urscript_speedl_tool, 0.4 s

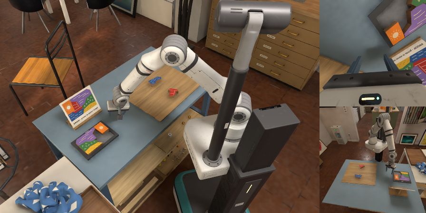R -243 1045 901, -25 93 27, -95 -18 -26, 65. Base. Camera 1138, 0 74 67, 100 0 0

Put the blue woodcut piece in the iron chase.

speedl(in_tool([-0.166, -0.145, 0.019, 0.11, -0.25, 0.65]), a=5)
rq_move(127)
set_base([0.000, 0.000, 0.000])
